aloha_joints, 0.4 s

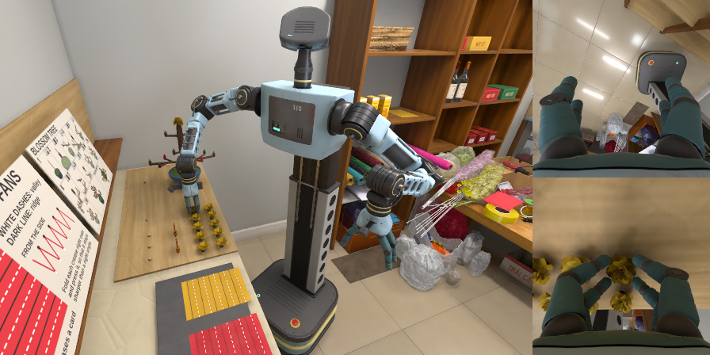R joints 15 77 -56 112 60 -59 156, 322 -358 43, 0 1 -100, -47 -88 0, 28, tips 18 -22 131, 19 22 131, -19 22 131, -19 -22 131. L joints -38 43 40 139 59 -110 102, 260 397 215, 0 0 -100, 0 -100 0, 112, tips 19 66 131, 19 -66 131, -19 -66 131, -19 66 131. Torso joints 781. Base. Camera 897 556 751, -68 -57 -47, -65 76 2
[-0.670, 0.743, 0.690, 2.419, 1.028, -1.918, 1.783, 1.00, 0.019, 0.066, 0.131, 0.019, -0.066, 0.131, -0.019, -0.066, 0.131, -0.019, 0.066, 0.131, 0.257, 1.341, -0.970, 1.948, 1.045, -1.038, 2.726, 0.25, 0.018, -0.022, 0.131, 0.019, 0.022, 0.131, -0.019, 0.022, 0.131, -0.019, -0.022, 0.131, 0.781, 0.000, 0.000, 0.000]

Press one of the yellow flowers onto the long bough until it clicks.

[-0.669, 0.744, 0.690, 2.419, 1.027, -1.918, 1.784, 1.00, 0.019, 0.066, 0.131, 0.019, -0.066, 0.131, -0.019, -0.066, 0.131, -0.019, 0.066, 0.131, 0.253, 1.327, -0.974, 1.935, 1.032, -1.031, 2.727, 0.03, 0.018, -0.009, 0.128, 0.019, 0.005, 0.126, -0.019, 0.005, 0.127, -0.019, -0.005, 0.126, 0.781, 0.000, 0.000, 0.000]
